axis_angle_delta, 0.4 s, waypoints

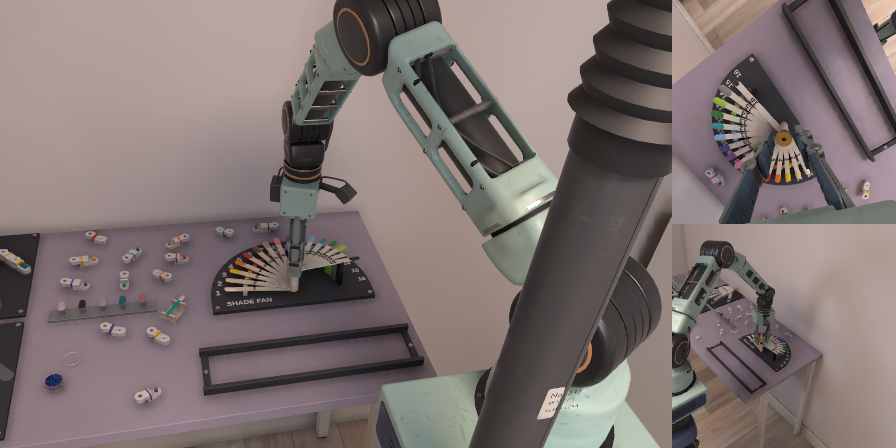R 562 155 873, 0 0 -100, -95 32 0, 36. Base. Camera -345 382 1626, 77 -25 -58, -25 -96 9

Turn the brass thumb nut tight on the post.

position: -1.1 -0.3 6.8
